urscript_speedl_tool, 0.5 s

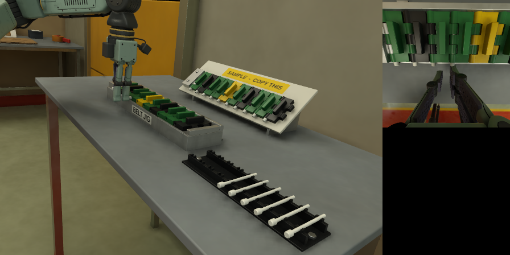R -177 217 824, -1 100 0, 59 1 -80, 15. Base. Camera 269, 4 34 94, 99 -11 0

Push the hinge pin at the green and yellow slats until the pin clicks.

speedl(in_tool([-0.045, 0.043, -0.006, 0.00, 0.00, 0.00]), a=5)
rq_move(222)
set_base([0.001, 0.000, 0.000])
